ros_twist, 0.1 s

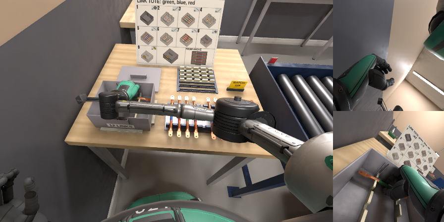R 543 69 20, 31 -8 -95, 91 -27 32, 5, tips 14 33 124, 15 61 126, 7 44 66, -10 41 59, -21 38 54. L 205 245 193, 65 -45 61, -16 -87 -46, 21, tips 15 -29 124, 21 -64 126, 4 -65 125, -12 -65 122, -28 -67 110. Base. Head -10 49. Camera 114 -13 482, 58 -11 -81, -17 -99 1

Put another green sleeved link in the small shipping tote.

right_twist: {linear: {x: 0.000, y: 0.000, z: 0.000}, angular: {x: 0.00, y: 0.00, z: 0.00}}
right_gripper: {position: 0.005}
right_thumb: {thumb_x: 0.000, thumb_y: 0.000, thumb_z: 0.000}
right_index: {index_x: 0.000, index_y: 0.000, index_z: 0.000}
right_middle: {middle_x: 0.000, middle_y: 0.000, middle_z: 0.000}
right_ring: {ring_x: 0.000, ring_y: 0.010, ring_z: 0.023}
right_little: {little_x: -0.001, little_y: 0.010, little_z: 0.022}
left_twist: {linear: {x: 0.000, y: 0.000, z: 0.000}, angular: {x: 0.00, y: 0.00, z: 0.00}}
left_gripper: {position: 0.021}
left_thumb: {thumb_x: 0.000, thumb_y: 0.000, thumb_z: 0.000}
left_index: {index_x: 0.000, index_y: 0.000, index_z: 0.000}
left_middle: {middle_x: 0.000, middle_y: 0.000, middle_z: 0.000}
left_ring: {ring_x: 0.000, ring_y: 0.000, ring_z: 0.000}
left_little: {little_x: 0.000, little_y: 0.000, little_z: 0.000}
cmd_vel: {linear: {x: 0.000, y: 0.000}, angular: {z: 0.00}}
head: {pan: 0.00, tilt: 0.00}
